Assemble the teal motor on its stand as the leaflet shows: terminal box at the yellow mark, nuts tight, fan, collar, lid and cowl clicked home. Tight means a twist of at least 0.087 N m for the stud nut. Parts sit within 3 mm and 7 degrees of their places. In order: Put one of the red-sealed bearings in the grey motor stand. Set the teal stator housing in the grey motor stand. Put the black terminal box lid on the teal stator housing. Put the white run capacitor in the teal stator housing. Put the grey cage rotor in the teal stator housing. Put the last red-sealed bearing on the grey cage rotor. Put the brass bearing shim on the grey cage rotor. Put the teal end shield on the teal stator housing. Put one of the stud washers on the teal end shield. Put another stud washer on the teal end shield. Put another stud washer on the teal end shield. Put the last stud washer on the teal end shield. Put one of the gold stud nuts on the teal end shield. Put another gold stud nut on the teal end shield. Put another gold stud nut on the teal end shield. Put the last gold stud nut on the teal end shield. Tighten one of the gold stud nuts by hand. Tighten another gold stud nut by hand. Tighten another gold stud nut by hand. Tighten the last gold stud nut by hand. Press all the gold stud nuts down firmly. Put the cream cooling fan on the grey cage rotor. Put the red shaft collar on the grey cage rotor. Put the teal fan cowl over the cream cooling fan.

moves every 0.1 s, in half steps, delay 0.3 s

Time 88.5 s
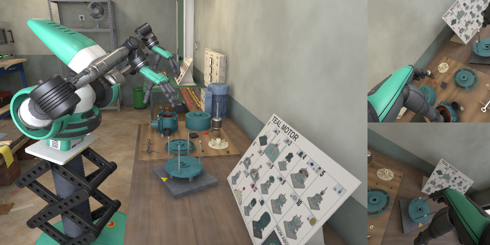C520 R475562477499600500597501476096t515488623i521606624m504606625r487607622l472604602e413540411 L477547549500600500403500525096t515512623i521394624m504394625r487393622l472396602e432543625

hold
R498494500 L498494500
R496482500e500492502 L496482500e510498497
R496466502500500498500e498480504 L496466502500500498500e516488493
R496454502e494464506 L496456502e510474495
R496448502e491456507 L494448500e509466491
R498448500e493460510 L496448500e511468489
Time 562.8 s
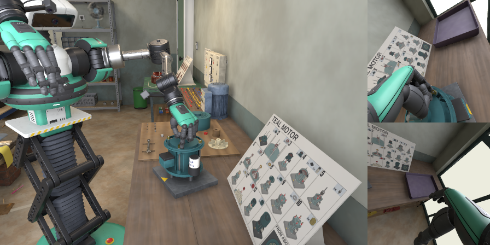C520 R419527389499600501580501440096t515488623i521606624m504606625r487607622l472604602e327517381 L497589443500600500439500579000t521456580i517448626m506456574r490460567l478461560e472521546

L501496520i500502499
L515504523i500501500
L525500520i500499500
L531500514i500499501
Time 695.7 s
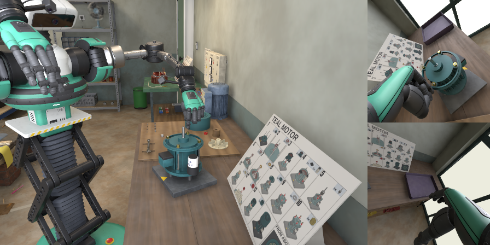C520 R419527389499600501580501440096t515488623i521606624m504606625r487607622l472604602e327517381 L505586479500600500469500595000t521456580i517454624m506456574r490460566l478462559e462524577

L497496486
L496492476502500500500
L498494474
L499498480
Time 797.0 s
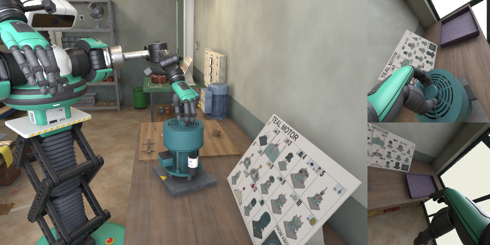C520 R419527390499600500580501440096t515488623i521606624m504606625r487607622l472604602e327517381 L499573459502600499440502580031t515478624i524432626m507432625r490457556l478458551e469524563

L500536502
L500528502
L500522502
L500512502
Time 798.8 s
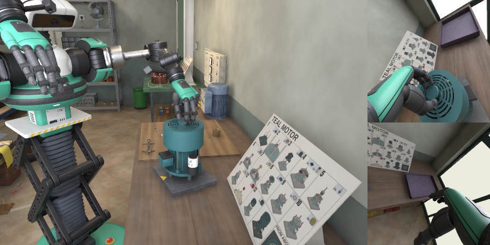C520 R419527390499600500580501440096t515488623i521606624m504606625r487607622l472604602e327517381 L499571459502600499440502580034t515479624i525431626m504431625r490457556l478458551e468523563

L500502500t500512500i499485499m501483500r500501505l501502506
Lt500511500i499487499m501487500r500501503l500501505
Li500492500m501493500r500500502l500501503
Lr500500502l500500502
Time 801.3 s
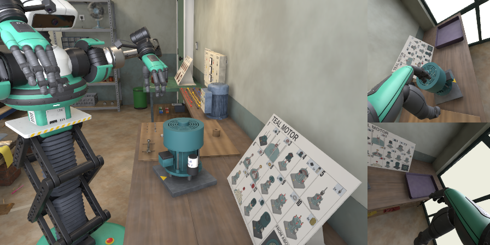C520 R419527390499600501580501440096t515488623i521606624m504606625r487607622l472604602e327517381 L471551481502600499440502580071t515496624i524411626m506411625r490460566l478461559e458522584

hold
hold
hold
hold
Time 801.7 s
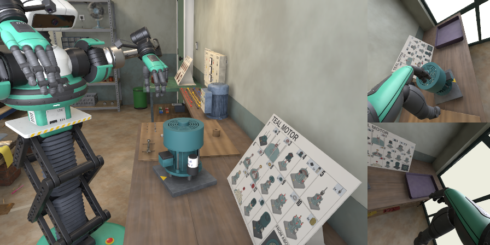C520 R419527390499600501580501440096t515488623i521606624m504606625r487607622l472604602e327517381 L471551481502600500440501580071t515496624i524411626m506411625r490460566l478461559e458522584

hold
hold
hold
hold
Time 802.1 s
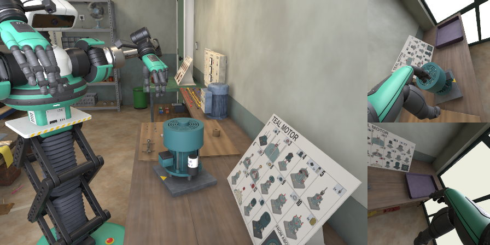C520 R419527390499600501580501440096t515488623i521606624m504606625r487607622l472604602e327517381 L471551481502600500440501580071t515496624i524411626m506411625r490460566l478461559e458522584

done
